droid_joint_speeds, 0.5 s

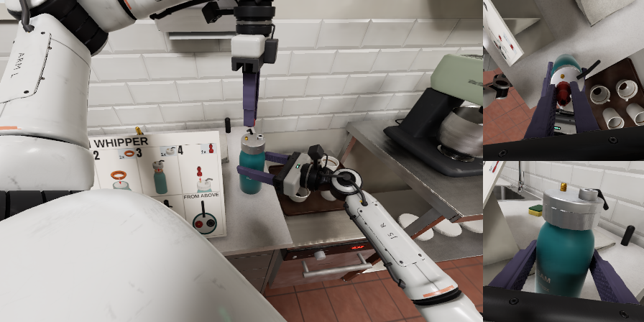R joints 56 -5 -64 66 -70 44 -65, 434 303 1020, -15 97 -21, 99 16 0, 78. L joints 138 52 -114 97 -61 102 159, 425 298 1173, 0 0 -100, 88 47 0, 22. Torso joints 390. Base. Head 43 41. Camera 132 57 1367, 55 51 -66, 68 -73 0

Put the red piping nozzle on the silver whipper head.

[0.00, 0.00, 0.00, 0.00, 0.00, 0.00, 0.00, 0.48, -0.07, 0.12, -0.04, 0.16, -0.09, -0.10, 0.02, 0.90, 0.000, 0.000, 0.000, 0.000, 0.00, 0.00]
